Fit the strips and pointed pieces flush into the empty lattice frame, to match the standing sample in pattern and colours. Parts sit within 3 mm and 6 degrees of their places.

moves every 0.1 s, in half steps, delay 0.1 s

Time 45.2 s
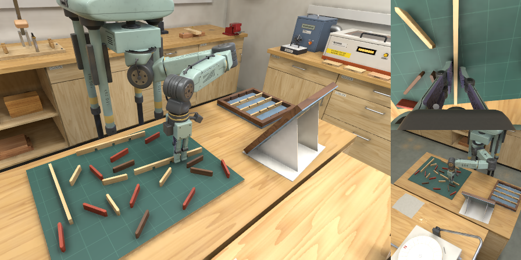C533 R493626404500600500448500585015e533564485

hold
hold
hold
hold
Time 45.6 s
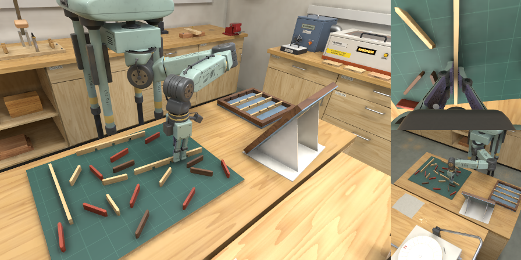C533 R493626404500600500448500585008e533564485

hold
hold
hold
R502478500e496484503
R505458505500498500500e494474511
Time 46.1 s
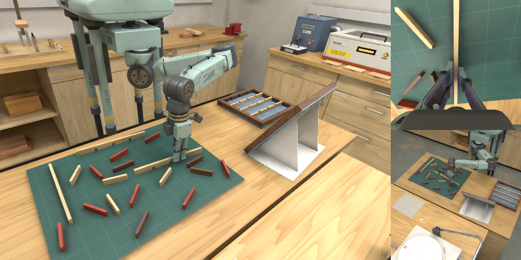C533 R493627404500600500448500585007e533564485

R524450530500488500500e496474542
R545458557500476500500e498482576
R564470578500468500500e497488602
R567488585502466500500e494498609
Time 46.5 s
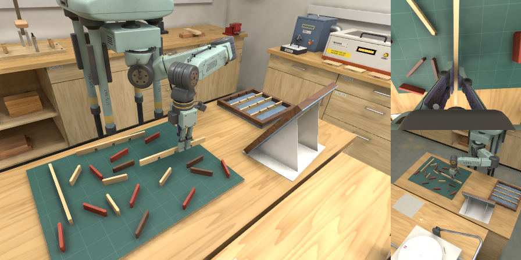C533 R498617410500600500441501580007e532559494

R572498588502464500500e489504612
R569500587502466500500e484508607
R572500588500464500500e475508604
R572502590500464500500e468508602
